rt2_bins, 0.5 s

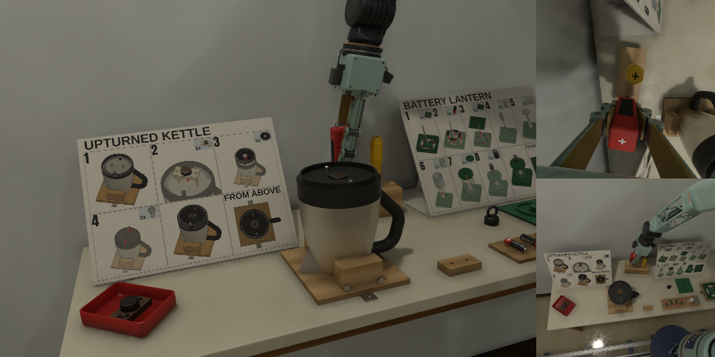R 783 -74 911, 15 15 -98, -72 70 0, 41. Camera 263 846 1194, 61 -74 -29, -79 -62 -7

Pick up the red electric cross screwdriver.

0 128 128 190 129 129 128 209
